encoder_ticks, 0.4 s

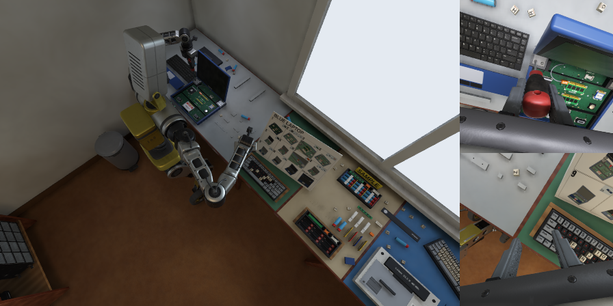R joints 72 102 -78 130 95 -70 -22, 303 -356 173, 16 20 -97, 76 -65 0, 48. L joints 78 69 -74 102 87 -95 40, 427 359 191, 1 -1 -100, 14 -99 1, 33. Torso joints 397. Base. Camera -53 -726 1268, 23 34 -91, 79 -61 -2
2871,3212,1158,3532,3131,1256,1792,48,2938,2836,1208,3205,3039,962,2498,33,397,0,0,2048

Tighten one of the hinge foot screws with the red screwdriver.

2869,3210,1155,3531,3128,1259,1793,48,2934,2832,1199,3198,3042,967,1897,29,399,0,0,2048
